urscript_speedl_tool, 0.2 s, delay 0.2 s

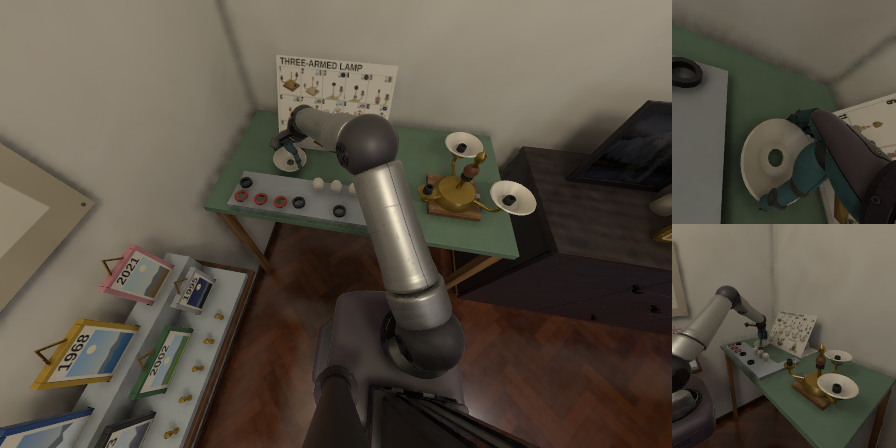R -181 614 643, 0 100 0, -74 1 68, 96, tips 15 -18 119, 21 108 122, 4 100 126, -12 101 122, -28 102 104. Base. Camera 1427, 0 87 50, 100 0 0

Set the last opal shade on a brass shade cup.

speedl(in_tool([-0.060, -0.190, -0.092, 0.00, 0.00, 0.00]), a=5)
rq_move(14)
set_thumb([0.004, 0.025, 0.009])
set_index([-0.003, -0.024, 0.011])
set_middle([0.000, -0.017, -0.005])
set_ring([0.000, 0.000, 0.000])
set_little([0.000, -0.013, 0.008])
set_base([0.000, 0.000, 0.00])
